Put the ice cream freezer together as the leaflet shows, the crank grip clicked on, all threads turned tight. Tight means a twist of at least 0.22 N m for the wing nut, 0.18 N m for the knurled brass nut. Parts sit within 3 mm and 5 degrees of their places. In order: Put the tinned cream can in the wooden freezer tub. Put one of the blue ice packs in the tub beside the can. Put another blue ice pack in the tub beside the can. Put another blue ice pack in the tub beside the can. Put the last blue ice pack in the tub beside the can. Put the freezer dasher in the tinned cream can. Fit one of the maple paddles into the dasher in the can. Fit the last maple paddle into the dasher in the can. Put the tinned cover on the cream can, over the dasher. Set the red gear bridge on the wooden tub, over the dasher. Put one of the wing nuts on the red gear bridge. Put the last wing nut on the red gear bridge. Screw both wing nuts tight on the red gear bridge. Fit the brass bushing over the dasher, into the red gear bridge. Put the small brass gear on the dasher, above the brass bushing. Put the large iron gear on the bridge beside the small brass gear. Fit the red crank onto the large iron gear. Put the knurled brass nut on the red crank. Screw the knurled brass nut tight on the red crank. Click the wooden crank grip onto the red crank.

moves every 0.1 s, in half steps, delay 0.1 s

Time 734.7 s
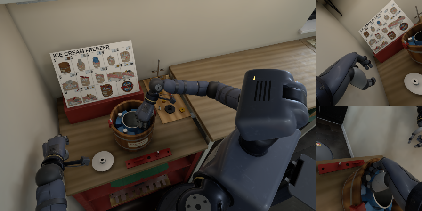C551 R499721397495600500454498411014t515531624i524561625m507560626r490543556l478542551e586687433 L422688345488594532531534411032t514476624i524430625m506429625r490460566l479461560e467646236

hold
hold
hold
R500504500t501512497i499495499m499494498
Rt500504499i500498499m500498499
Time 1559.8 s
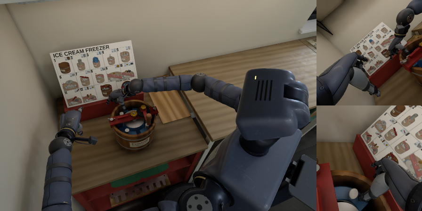C551 R457725428491599488411497546067t515492623i515604624m506544574r490540566l479539560e563671430 L429688379495587550508550414069t515511623i515396624m506456574r491460566l479461560e456646260

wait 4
Rt498502501
hold
hold
hold
Rt499502500
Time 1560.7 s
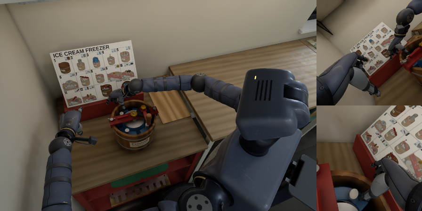C551 R457724428491599488411497546067t515492623i515604624m506544574r490540566l479539560e563671430 L429688379495587550508550414069t515511623i515396624m506456574r491460566l479461560e456646260

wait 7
R501508502
R502508499
hold
R502508499t500501500
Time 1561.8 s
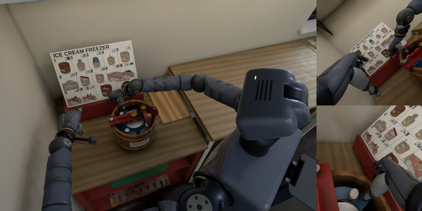C551 R457724428490599488411497546066t514493623i515604624m506544574r490540566l479539560e563671430 L429688379495587550508550414069t515511623i515396624m506456574r491460566l479461560e456646260

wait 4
Rt501501500
hold
hold
Rt501501501
Rt501501501
hold
Rt501501500
hold
Rt501501500
hold
hold
hold
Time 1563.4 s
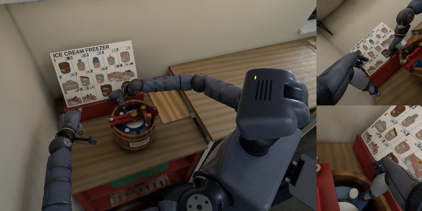C551 R457724428491599488411497546067t516493623i515604624m506544574r490540566l479539560e564671430 L429688379495587550508550414069t515511623i515396624m506456574r491460566l479461560e456646260

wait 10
R500506500t499502500
hold
R499506498
hold
R499506498
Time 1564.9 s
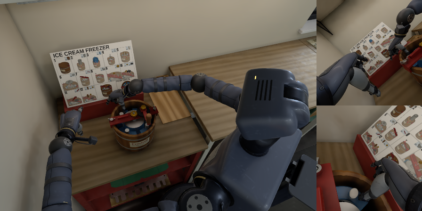C551 R457724427490599488411497546066t515493623i515604624m506544574r490540566l479539560e563671430 L429688379495587550508550414069t515511623i515396624m506456574r491460566l479461560e456646260

hold
hold
R500506500
hold
hold
Rt501501500
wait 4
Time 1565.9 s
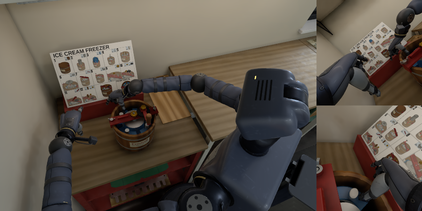C551 R457724427490599488411497546066t515493623i515604624m506544574r490540566l479539560e563671429 L429688379495587550508550414069t515511623i515396624m506456574r491460566l479461560e456646260

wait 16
Rt499501500
hold
hold
hold
hold
R501504504t498501500
hold
R504504505
R504502505
R504502505
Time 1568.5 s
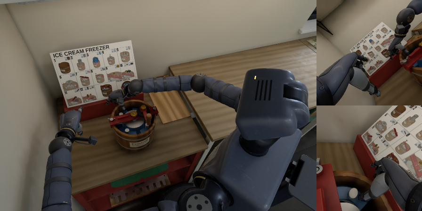C551 R457724427490599488411497546066t516493623i515604624m506544574r490540566l479539560e563671430 L429688379495587550508550414069t515511623i515396624m506456574r491460566l479461560e456646260

R501500504500500500500 L500500500
R501498502
R500496500
R500494500t500497501
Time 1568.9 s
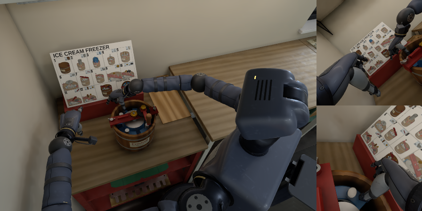C551 R457724427491599488412497547065t515494623i515604624m506544574r490540566l479539560e564671430 L429688379495587550508550414069t515511623i515396624m506456574r491460566l479461560e456646260

R500492500t500496501
R501490502t501497500
R501486502t501499500
R501478504
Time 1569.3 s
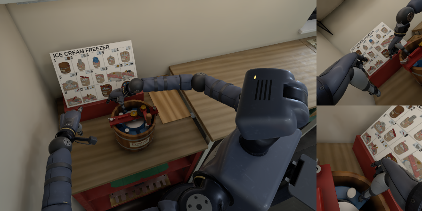C551 R457723428490599488412497547069t514490624i515604624m506544574r490540566l479539560e564671430 L429688379495587550508550414069t515511623i515396624m506456574r491460566l479461560e456646260

R500468506e501482508
R500464506e499478509
R501466504e501480508
R501466502
